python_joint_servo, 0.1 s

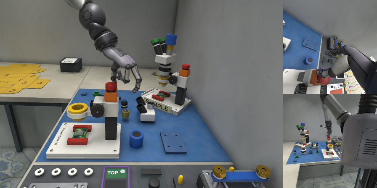R joints 140 22 -67 107 28 -9 18, 222 -611 209, 0 0 -100, -21 -98 0, 60, tips 19 3 104, 20 75 105, 6 75 105, -8 34 55. Torso joints 825. Base. Camera -254 -767 413, 89 19 -42, 24 -97 7
arm.servo_j([2.436, 0.392, -1.161, 1.863, 0.486, -0.149, 0.311])
arm.gripper.move(0.060)
arm.move_thumb(0.019, 0.003, 0.104)
arm.move_index(0.020, 0.075, 0.105)
arm.move_middle(0.006, 0.075, 0.105)
arm.move_ring(-0.008, 0.034, 0.055)
torso.move(0.825)
base.move(0.000, 0.000, 0.000)

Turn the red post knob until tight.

arm.servo_j([2.455, 0.414, -1.177, 1.852, 0.474, -0.147, 0.294])
arm.gripper.move(0.045)
arm.move_thumb(0.009, 0.008, 0.104)
arm.move_index(0.020, 0.076, 0.105)
arm.move_ring(-0.009, 0.033, 0.055)
